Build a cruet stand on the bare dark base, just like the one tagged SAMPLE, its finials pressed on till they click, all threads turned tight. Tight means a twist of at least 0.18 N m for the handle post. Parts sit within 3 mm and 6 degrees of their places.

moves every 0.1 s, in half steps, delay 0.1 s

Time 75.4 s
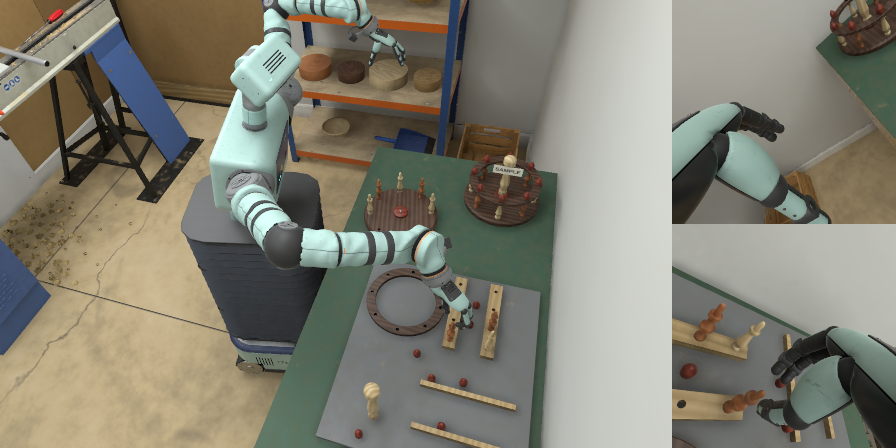C549 R547755393500600500564500423026t513520604i520558605m506559605e459692401 L522719605500600500401500510081t513510603i518411604m503410605e436686645

hold
hold
hold
R499498503
hold
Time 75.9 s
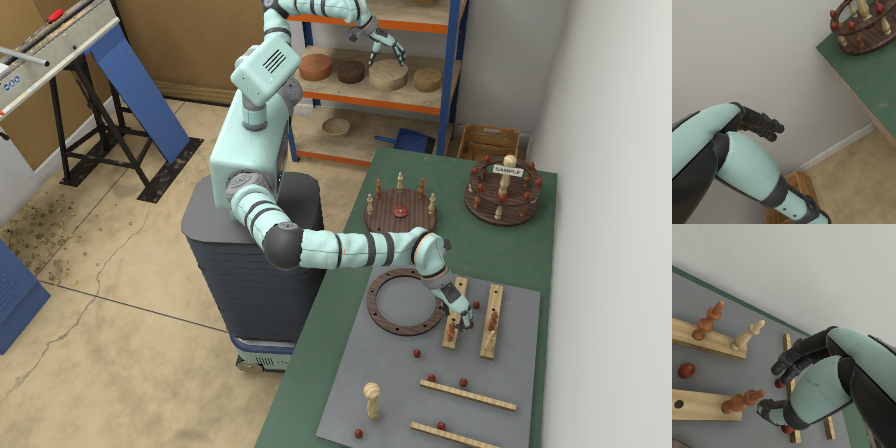C549 R547755393500600500564500423026t513520604i520558605m506559605e459692401 L522719606500600500401500510081t513510603i518411604m503410605e436686645

hold
R496496502
hold
R498500501
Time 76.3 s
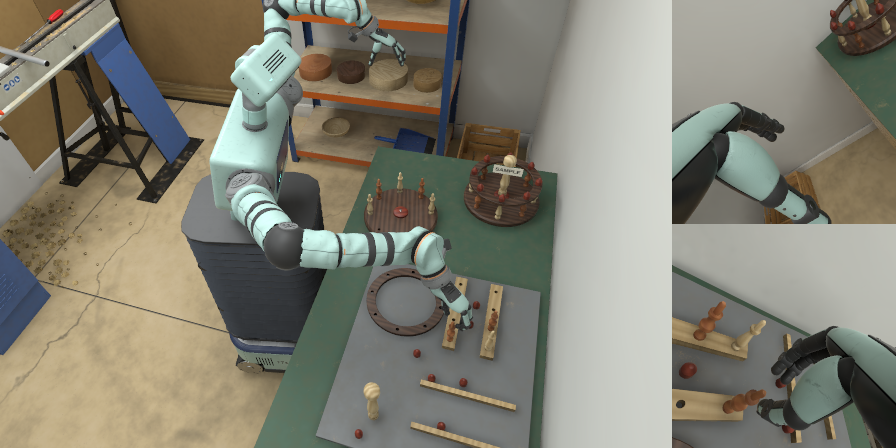C549 R547755394500600500564500423026t513520604i520558605m506559605e459692401 L522719605500600500401500510081t513510603i518411604m503410605e436686645

R498514501
R496532502
R496546502
R498554501
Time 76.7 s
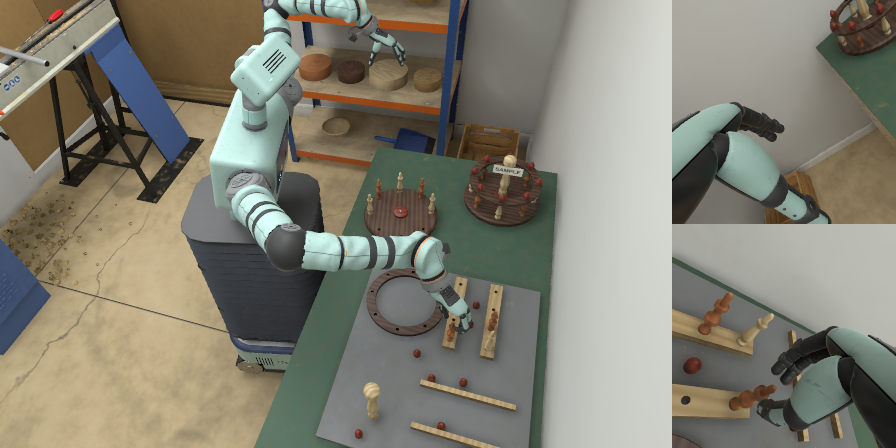C549 R547760394500600500564500423026t513520604i520558605m506559605e460693401 L522719606500600500401500510081t513510603i518411604m503410605e436686645

R498550501
R498540501e516506506
R498520501e514500507
Re505502502
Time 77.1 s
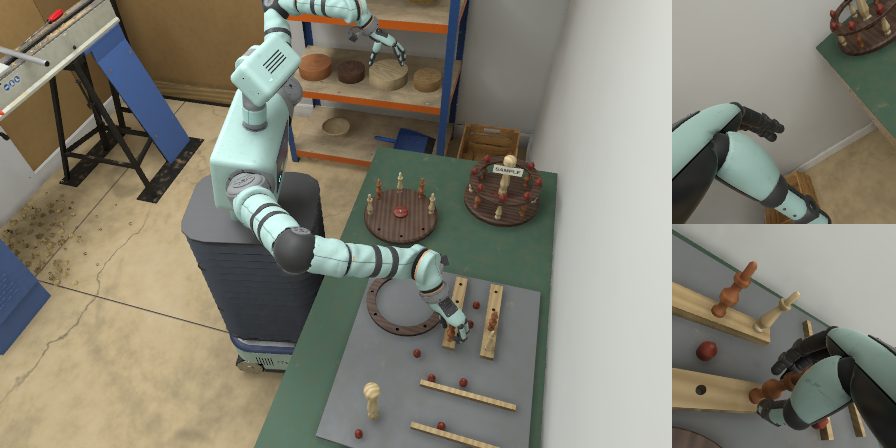C549 R547771394500600500564500423026t513520604i520558605m506559605e464696402 L522719605500600500401500510081t513510603i518411604m503410605e436686645

R496498500
Rt500502500i500499500m500497500
Rt500504500i500497500m500495500
hold
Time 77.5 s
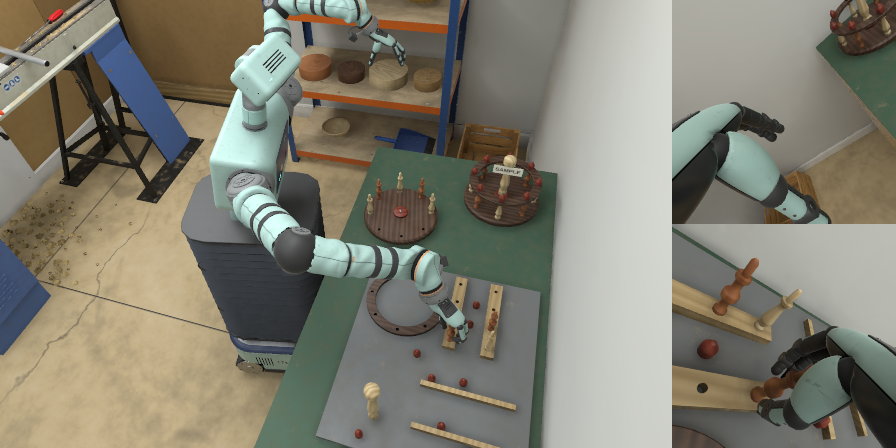C549 R547771394500600500564500423024t513521604i520558605m506557605e463696401 L522719605500600500401500510081t513510603i518411604m503410605e436686645

Rt500504500i500497500m500495500
R498496501t500503500i500497500
Rt500503500i500497500
Rt500503500i500497500
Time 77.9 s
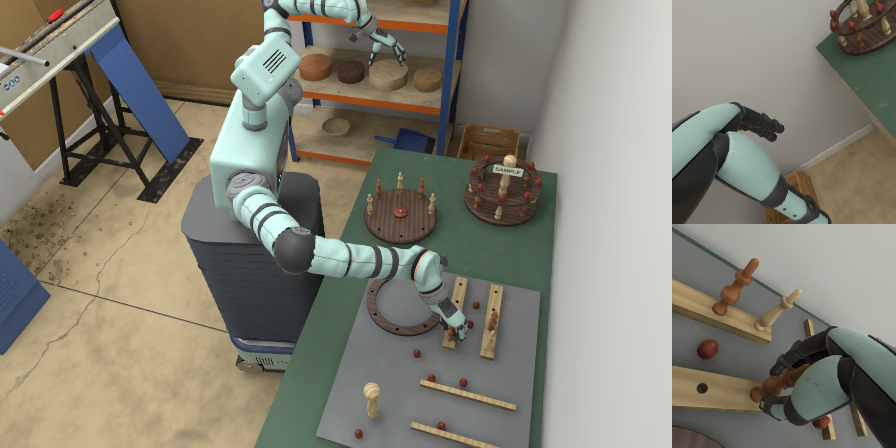C549 R547771394500600500564500423015t513525604i520554605m506552605e463696401 L522719605500600500401500510081t513510603i518411604m503410605e436686645

Rt500501499i500501500m500498499
Rt500506498i499498499m499496498
Rt501511497i499496499m499494498
R498496501t501509498m499496499
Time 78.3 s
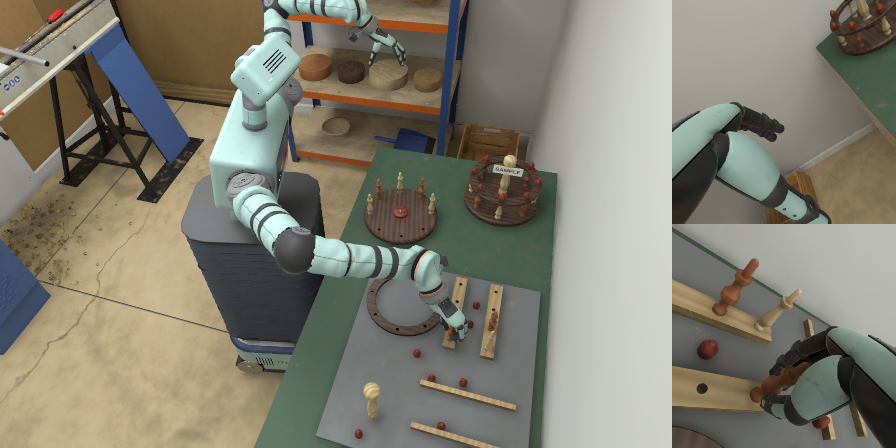C549 R547771394500600500564500423012t513527603i520554605m505550604e464696401 L522719605500600500401500510081t513510603i518411604m503410605e436686645

R498492501t500506499m500498500
R498486501i499495499
R498480501t500506498i499494498m500497499
R498478501t500507498
